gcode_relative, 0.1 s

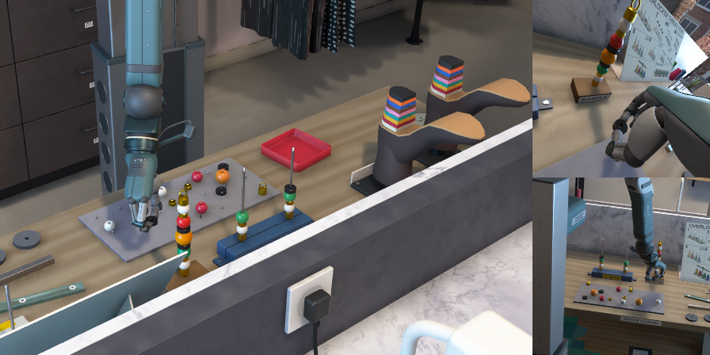R 572 -295 58, 10 11 -99, 73 -69 0, 9, tips 18 29 106, 18 63 108, 6 44 69. Base. Camera 1838 -828 1048, -72 44 -54, 50 86 4

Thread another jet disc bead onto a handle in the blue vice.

G91 G1 X7.7 Y12.9 Z19.5 A0.0 B-0.1 C1.4 S0.0
